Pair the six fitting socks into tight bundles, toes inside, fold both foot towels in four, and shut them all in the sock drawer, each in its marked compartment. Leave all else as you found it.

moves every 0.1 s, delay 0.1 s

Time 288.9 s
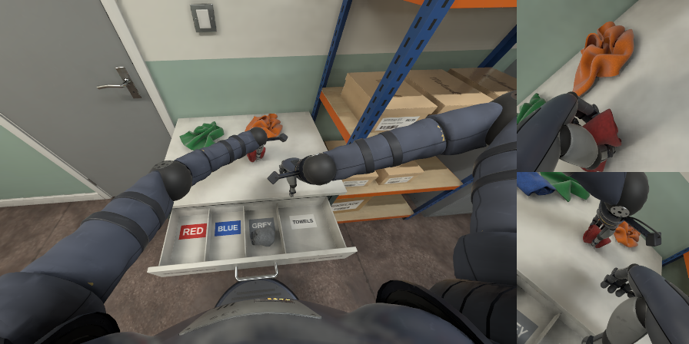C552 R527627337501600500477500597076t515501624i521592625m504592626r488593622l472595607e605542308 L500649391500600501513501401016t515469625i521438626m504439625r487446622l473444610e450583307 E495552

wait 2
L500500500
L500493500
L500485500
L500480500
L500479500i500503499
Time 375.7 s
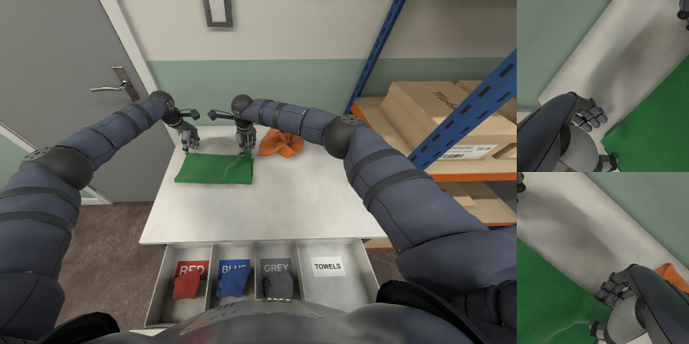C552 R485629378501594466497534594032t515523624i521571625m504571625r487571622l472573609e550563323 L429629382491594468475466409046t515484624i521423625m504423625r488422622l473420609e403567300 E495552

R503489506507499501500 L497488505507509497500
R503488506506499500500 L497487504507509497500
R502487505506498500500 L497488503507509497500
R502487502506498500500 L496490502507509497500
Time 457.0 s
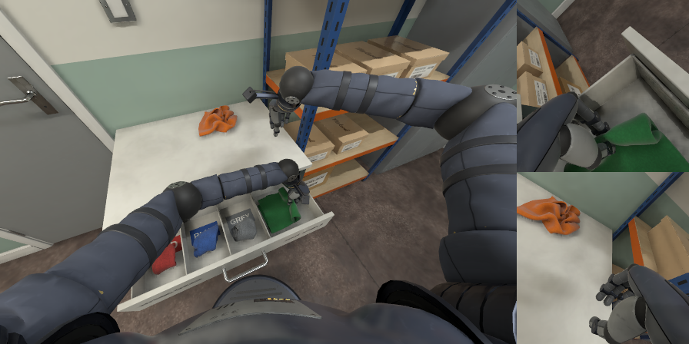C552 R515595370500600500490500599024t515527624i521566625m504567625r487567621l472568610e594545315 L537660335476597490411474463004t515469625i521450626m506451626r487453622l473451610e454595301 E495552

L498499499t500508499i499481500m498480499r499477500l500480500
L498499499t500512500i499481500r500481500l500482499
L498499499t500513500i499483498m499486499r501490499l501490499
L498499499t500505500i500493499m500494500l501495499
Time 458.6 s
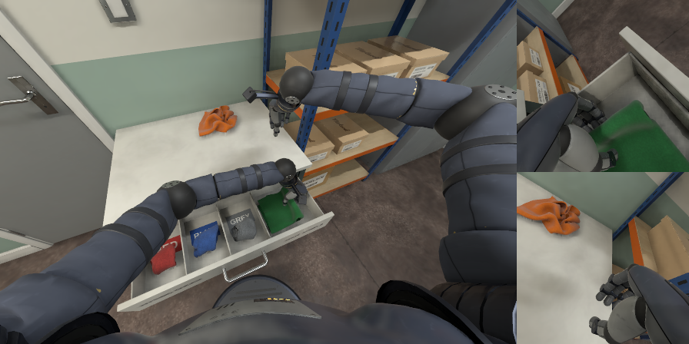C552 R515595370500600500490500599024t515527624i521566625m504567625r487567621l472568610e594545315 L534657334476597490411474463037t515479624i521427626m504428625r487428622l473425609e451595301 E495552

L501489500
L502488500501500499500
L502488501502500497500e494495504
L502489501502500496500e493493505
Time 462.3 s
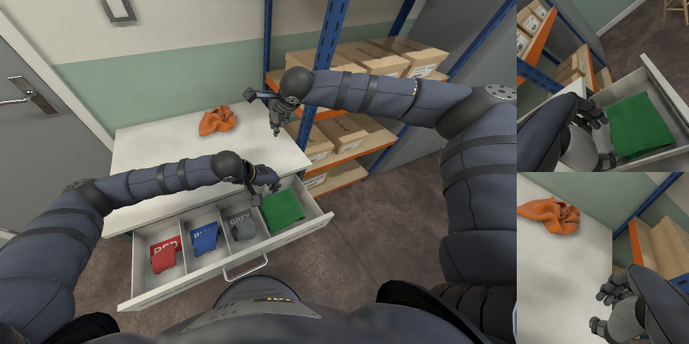C552 R515595370500600500490500599024t515527624i521566625m504567625r487567621l472568610e594545315 L509628325501600500415501448045t515483624i521423626m504423625r487422622l473420609e410588297 E495552

L513515502501503499500
L513516501500504499500
L511518501500504499500
L510518501501504499500
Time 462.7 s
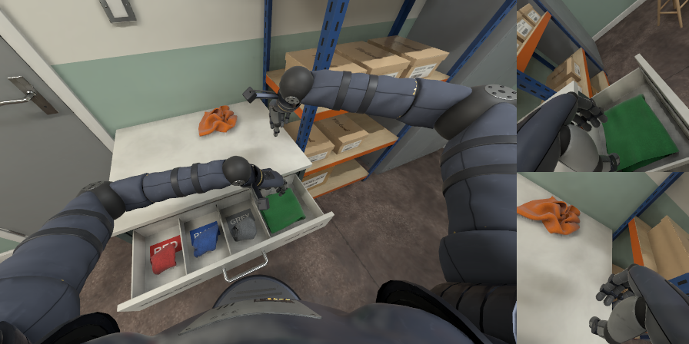C552 R515595370500600500490500599024t515527624i521566625m504567625r487567621l472568610e594545315 L515636326502600501412502453048t515485624i521422626m504421625r487421622l473419609e414591297 E495552

L508519501501504499500
L507519500501504498500
L505519500501504498500
L503520500500503499500
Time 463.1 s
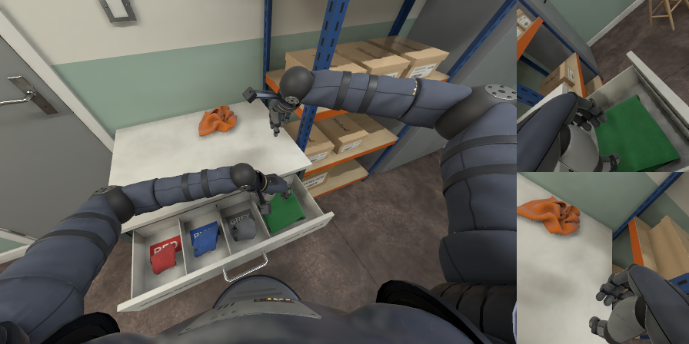C552 R515595370500600500490500599024t515527624i521566625m504567625r487567621l472568610e594545315 L518643326504600502409505458048t515485624i521422626m504421625r487421622l473419609e417595296 E495552

L502519500500502498500
L500518500501501498500
L499518499502501498500
L499517499501500497500
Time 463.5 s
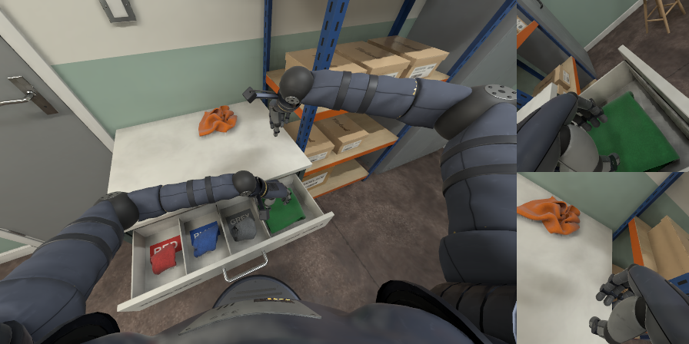C552 R515595370500600500490500599024t515527624i521566625m504567625r487567621l472568610e594545315 L519651326506600502408507461049t515485624i521422626m504421625r487421622l473419609e417599293 E495552

L498517499501500498500
L497515499501500498500e497504496
L498508499
L499502501
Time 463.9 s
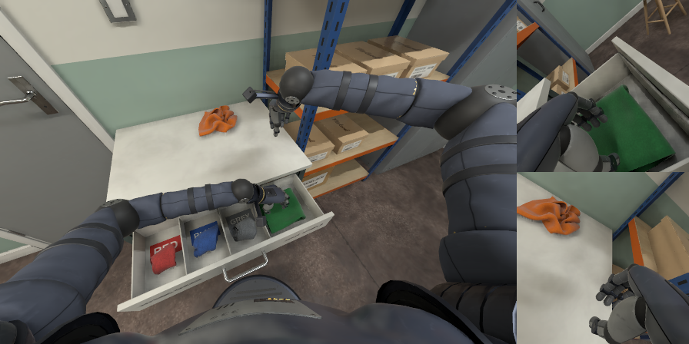C552 R515595370500600500490500599024t515527624i521566625m504567625r487567621l472568610e594545315 L518658326510599504409510461049t515485624i521422626m504421625r487421622l473419609e416601291 E495552

hold
hold
hold
L501502499
L501505500
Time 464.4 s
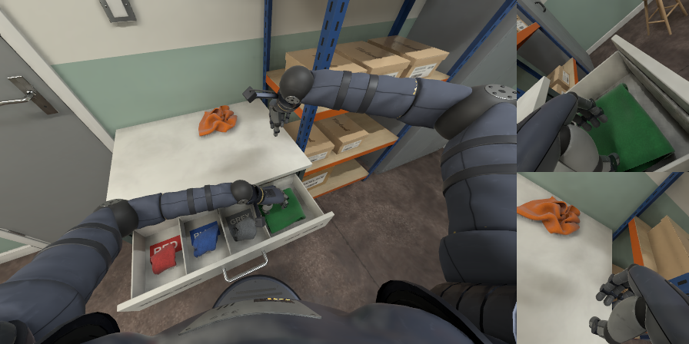C552 R515594370500600500490500599024t515527624i521566625m504567625r487567621l472568610e594545315 L518658326510599504409511461049t515485624i521422626m504421625r487421622l473419609e416601291 E495552

L500506500
L500505500
L501505500
L501506500
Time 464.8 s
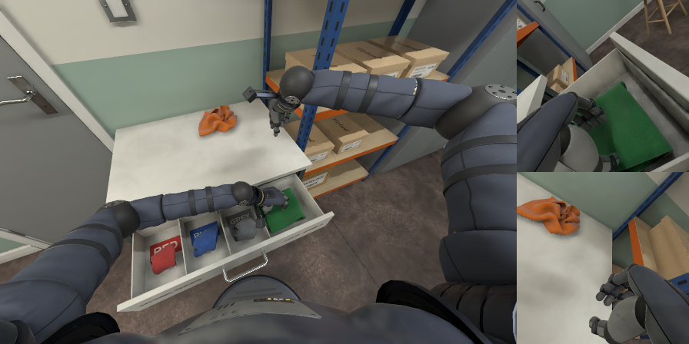C552 R515594370500600500490500599024t515527624i521566625m504567625r487567621l472568610e594545315 L519661326510599504409511461049t515485624i521422626m504421625r487421622l473419609e417602291 E495552

L500506500
L500505500
L500505500501500500500
L500504499
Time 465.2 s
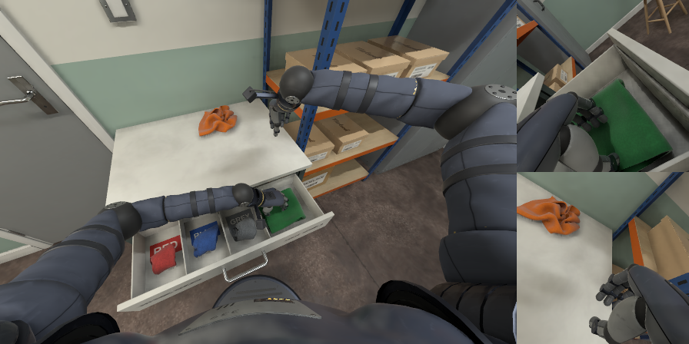C552 R515594370500600500490500599024t515527624i521566625m504567625r487567621l472568610e594545315 L519663326510599504409511461048t515485624i521422626m504421625r487421622l473419609e418603290 E495552

L500502499
hold
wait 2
L500501500t499501500
L500502500
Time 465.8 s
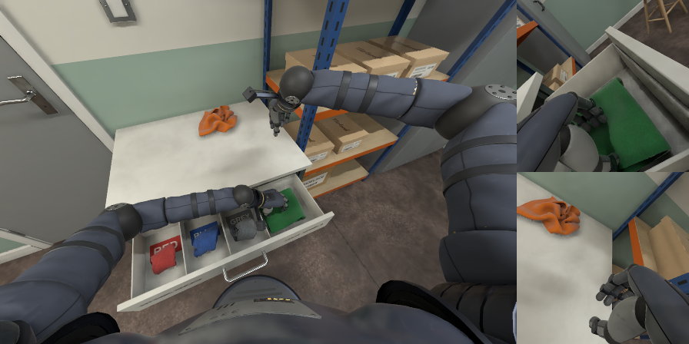C552 R515594370500600500490500599024t515527624i521566625m504567625r487567621l472568610e594545315 L519664326510599504409511461048t515485624i521422626m504421625r487421622l473419609e418603290 E495552

L500502500
L500502500
Li500499500
L500502500
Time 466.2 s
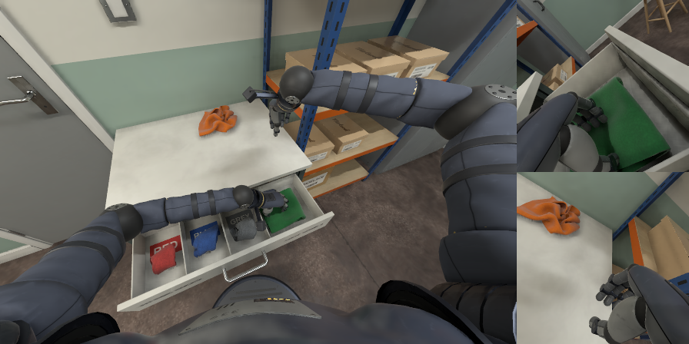C552 R515594370500600500490500599024t515527624i521566625m504567625r487567621l472568610e594545315 L519665326510599505409511461048t515485624i521422626m504421625r487421622l473419609e418604290 E495552

hold
L500502500t500502501
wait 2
Lt500496500i500505500m500505500r500505500l500505500
L501502501t500495500
L502502501i500505500m500505500r500505500l500505500
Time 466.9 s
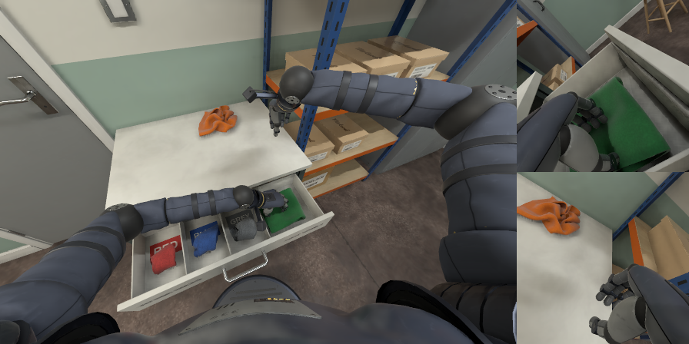C552 R515594370500600500490500599024t515527624i521566625m504567625r487567621l472568610e594545315 L519665327510599505409511461042t515482625i521425626m504425625r487424622l473423609e418604290 E495552

L503501501t500495500i500506500m500505500r500505500l500505500
L503502501500500499500t500495500i500506500m500505500r500505500l500505500
L502502501t500494500i500506500m500505500r500505500l500505500
L502502501t500494499i500506499m500505500r500505500l500505500
